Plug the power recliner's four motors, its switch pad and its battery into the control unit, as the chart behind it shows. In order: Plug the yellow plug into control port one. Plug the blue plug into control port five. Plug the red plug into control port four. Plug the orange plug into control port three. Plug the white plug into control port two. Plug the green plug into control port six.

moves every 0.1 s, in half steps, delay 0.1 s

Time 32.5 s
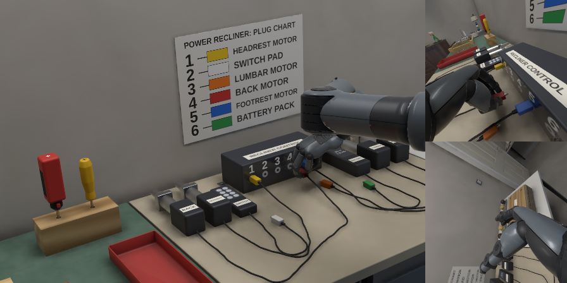C521 R682590596432493573566537565096t517487622i529606623m506607625r482607621e772620516 L549674641475593526586509549009t516466623i525440625m506440624r486458557e550607563

Lt506471487i499517493m500514493
hold
L500500500
hold
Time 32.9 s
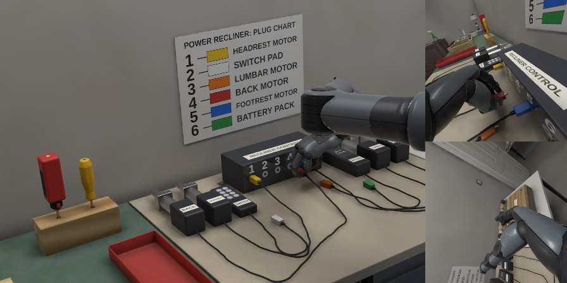C521 R682590596432493573566537565096t517487622i529606623m506607625r482607621e772620516 L548674641476593527586508550010t517466623i525440625m506440624r486457556e550607563

L500500503
L498500510500498500500
L493498520500496500500
L491498523
L491498520
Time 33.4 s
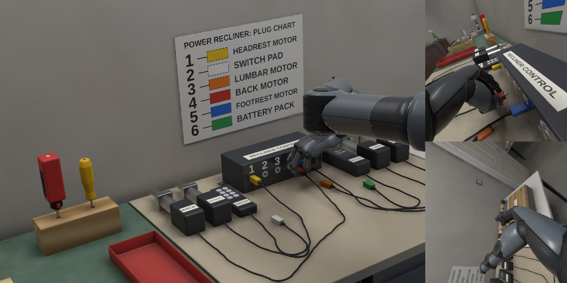C521 R682590596432493573566537565096t517487622i529606623m506607625r482607621e772620516 L548674644475593526586508551010t517466623i525440625m506440624r486457556e552607565

L491500513
L493500510
L496500512502498501500
L498500513503494502500
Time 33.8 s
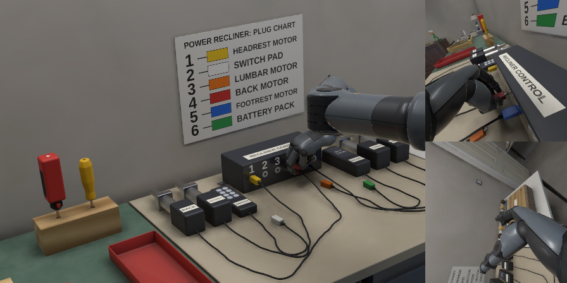C521 R682590596432493573566537565096t517487622i529606623m506607625r482607621e772620516 L546674647475593526585508551010t517466623i525440625m506440624r486457556e554608567

L498502513505492503500
L497502515505494503500t506467485i498519492m500515493
L494502515504496501500t506463482i498522491m500517492
L493502517t507460478i498524489m500519490
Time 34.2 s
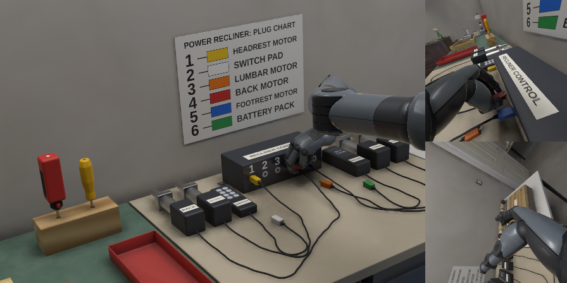C521 R683590595432493573566537565096t517487622i529606623m506607625r482607621e772620516 L545674649472592527583509556010t516466623i525440625m506440624r486457556e557609569

L495502518
R499502504 L496504517t509460479
L498502513
hold
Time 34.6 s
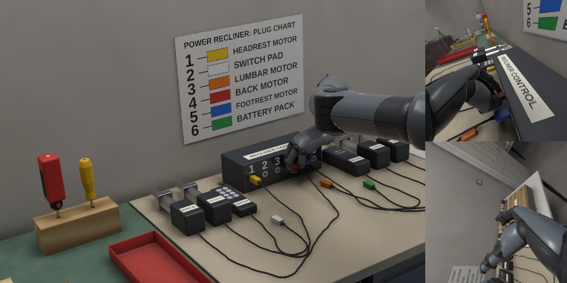C521 R683590595432492573566537565096t517487622i529606623m506607625r482607621e772620515 L545674650472592527582509557009t515465623i525440625m506439624r486457556e558610570

hold
L498502506500506500500
L501500498497510498500
L501500496497508498500
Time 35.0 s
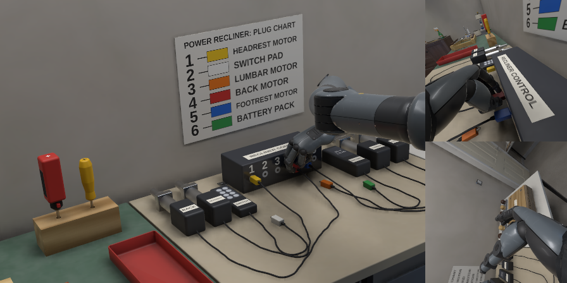C521 R683590595432493573566537565096t517487622i529606623m506607625r482607621e772620515 L545674650472592527583509554009t516465623i525440625m506440624r486457556e556609569

L502500494498506496500
L502498494
hold
hold
